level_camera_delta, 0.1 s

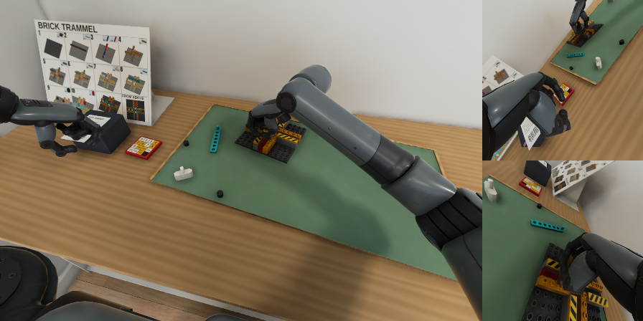R 60 417 489, 0 100 0, -76 -1 65, 0, tips 17 40 107, 24 51 109, 6 43 74, -13 40 67. L -364 334 352, 0 100 0, -64 0 -77, 7, tips 17 -30 108, 25 -63 109, 6 -43 75, -13 -40 66. Base. Camera 458, 0 73 68, 100 0 0

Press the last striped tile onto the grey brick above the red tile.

R502514500500500500501t502507496i499491494m500500497r500500497 L500500500500500500501t500500500i500500500m500500500r500500500 B500500500
